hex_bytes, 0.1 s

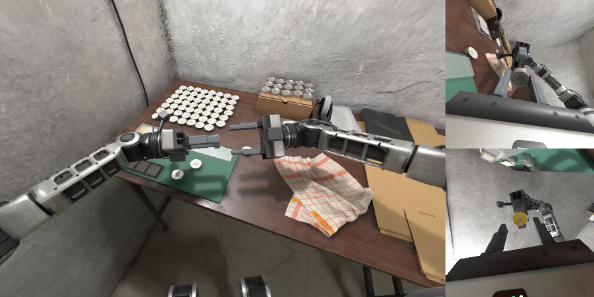R 32 344 331, -100 0 -9, 8 53 -85, 54. L -22 343 325, 100 0 10, 5 -85 -52, 36. Base. Head -6 49. Camera 1236, 0 75 66, 100 0 0

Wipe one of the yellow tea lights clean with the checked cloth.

7FF8028667EB7F080081A800800800800800800B54800800800800800
